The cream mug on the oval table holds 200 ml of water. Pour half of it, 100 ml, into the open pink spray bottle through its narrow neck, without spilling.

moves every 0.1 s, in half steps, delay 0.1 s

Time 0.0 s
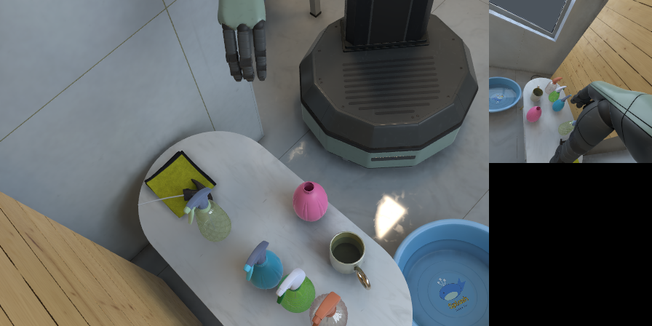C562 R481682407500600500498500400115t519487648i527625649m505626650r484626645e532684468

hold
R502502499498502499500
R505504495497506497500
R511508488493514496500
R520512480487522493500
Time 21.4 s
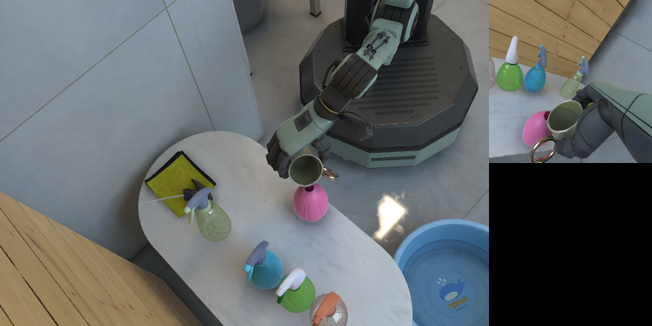C562 R498756378501600491403499476070t520513649i527601650m505602650r484598645e558739464

hold
R500496500502500501500
R500496500502500501500
R501496498502500501500
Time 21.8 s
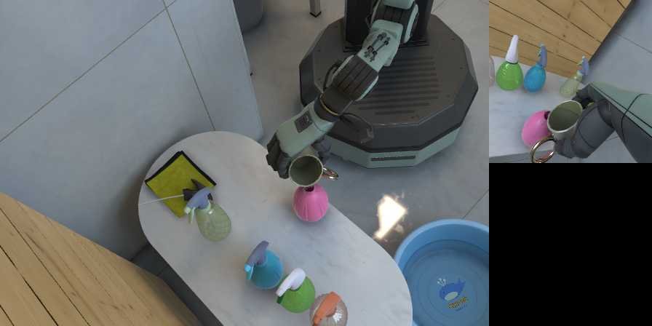C562 R498756378500600493403499476070t520513649i527601650m505602650r484598645e558739463

R501496498502500501500
R500496500504500501500
hold
hold
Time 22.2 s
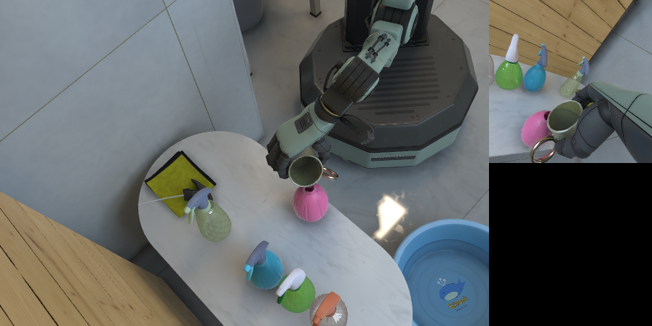C562 R498756378500600495403499476070t520513649i527601650m505602650r484597645e558739462

hold
hold
hold
R500496500502500501500
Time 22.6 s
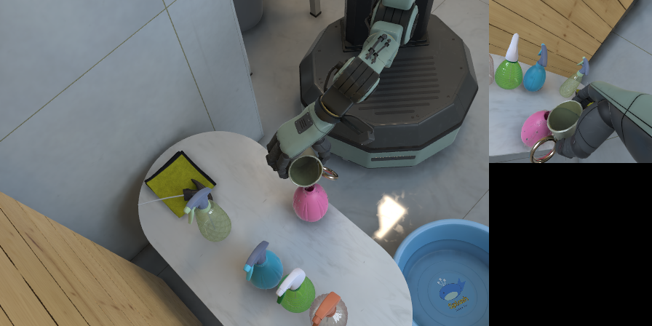C562 R498756378500600495403499476070t520513649i527601650m505602650r484597645e558739462

hold
R501496498502500501500
hold
R502496501504500501500i499477497m501488498r501495500
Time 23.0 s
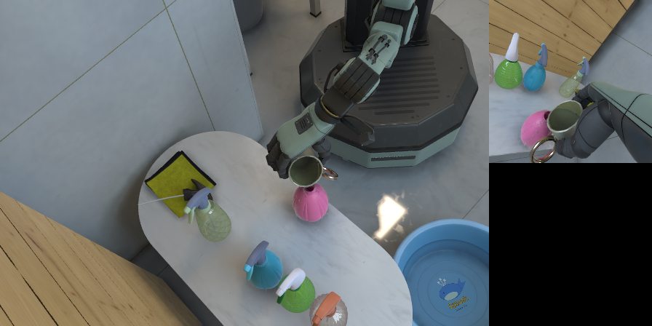C562 R498756378500600496403499476070t520513649i527601650m505602650r484597645e558739461

hold
R501496498502500501500
R501496498502500501500
R500496500504500501500
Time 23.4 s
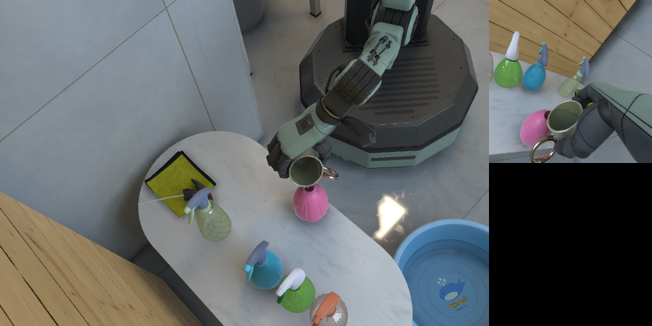C562 R498756378499600498403499476070t520513649i527601650m505602650r484597645e558738461

R500496500
R501496498502500501500
R501496498502500501500
R500496500502500501500
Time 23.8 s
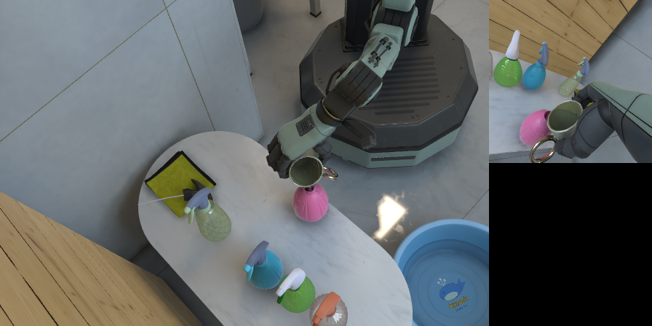C562 R498755378499600500403499476070t520513649i527601650m505602650r484597645e557738459

R500496500504500501500
hold
R502498499502500501500
R502498501502500501500
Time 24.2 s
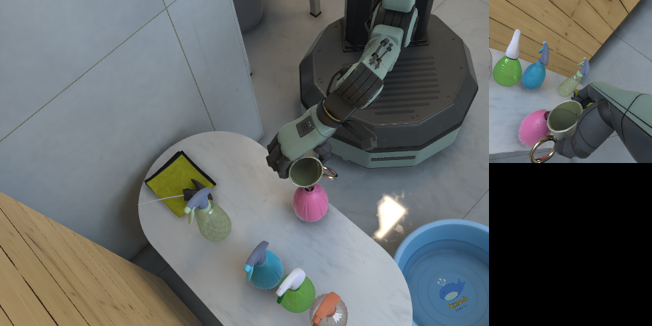C562 R498755377498600502403498476070t520513649i527601650m505602650r484597645e557738459

R500496500502500501500t501540491
R500496500504500501500
R501496498
R501496498502500501500
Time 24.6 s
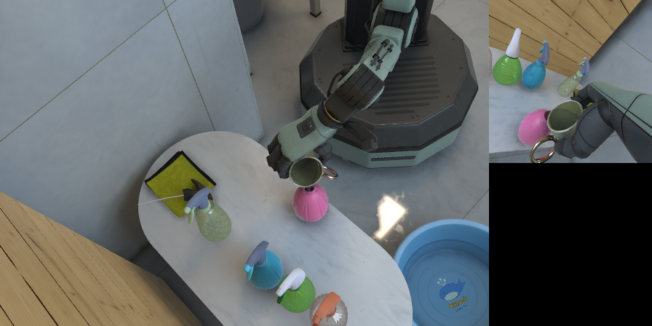C562 R498755378497600504403498476070t520513649i527601650m505602650r484597645e557737458

R500496500502500501500
R500496500502500501500
R501496498504500501500
hold
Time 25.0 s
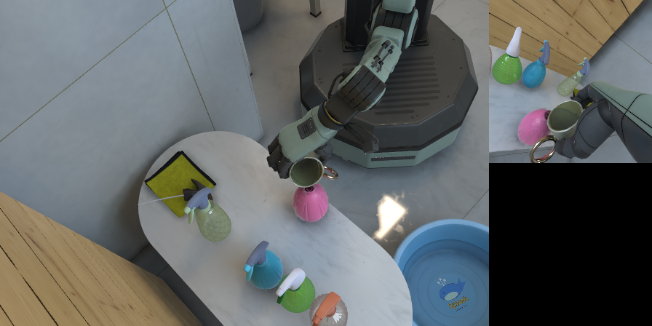C562 R498755377497600505403498476070t520513649i527601650m505602650r484597645e557737457

R500496500502500501500
R500498500502500501500
R500498500502500501500
R500496500504500501500
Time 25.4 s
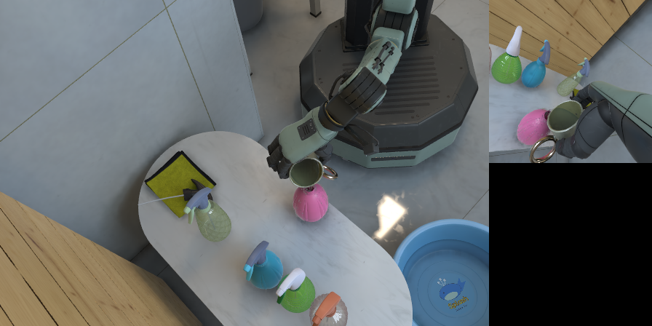C562 R498755377497600507403498476070t520513649i527601650m505602650r484597645e557737456

hold
R502496499502500501500
R502498499502500501500
R501498498504500501500t500539491
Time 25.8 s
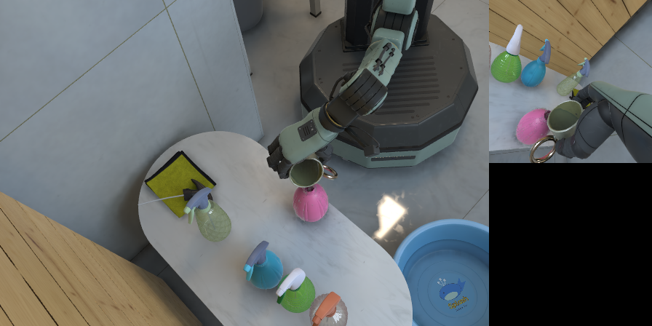C562 R498755377496600509403498476070t520513649i527601650m505602650r484597645e557737455

hold
hold
R500496500
hold
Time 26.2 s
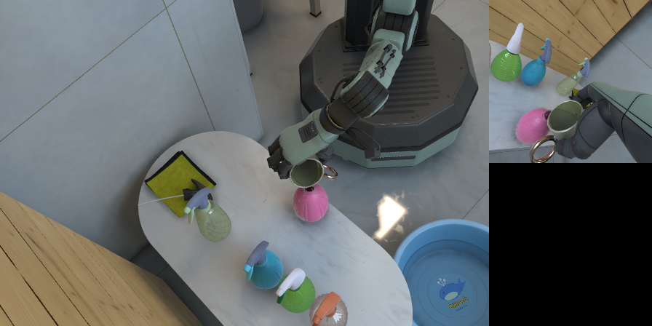C562 R498755377496599510403498476070t519513648i527601650m505602650r484597645e557736455

hold
hold
hold
hold
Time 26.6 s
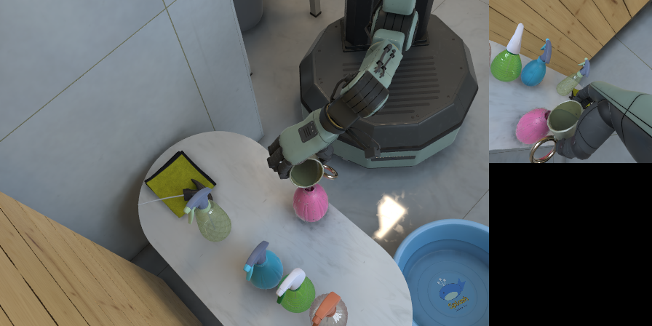C562 R498755377496599510403498476070t519513648i527601650m505602650r484597645e557736454

hold
R499498502496500499500
R499500504490500497500
R498502506486500496500
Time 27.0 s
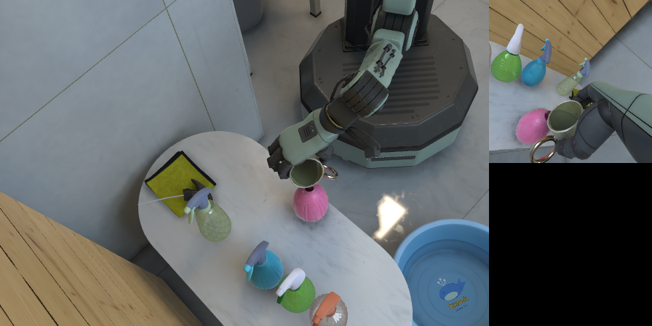C562 R498755377496600509403498476070t519513648i527601650m505602650r484597645e557736455

R498502508486500496500
R498500506486500496500
R501500504490500497500
R501498502494500498500
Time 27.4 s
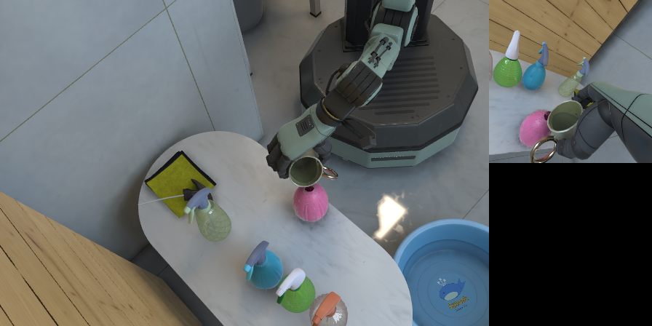C562 R498756378499600499403498476070t519513648i527601650m505602650r484597645e558738460

R499498502
hold
hold
hold
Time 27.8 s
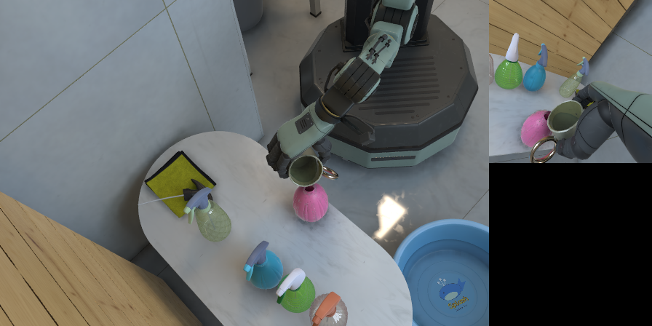C562 R498756378499600496403498476070t519513648i527601650m505602650r484597645e558739462

hold
hold
hold
hold
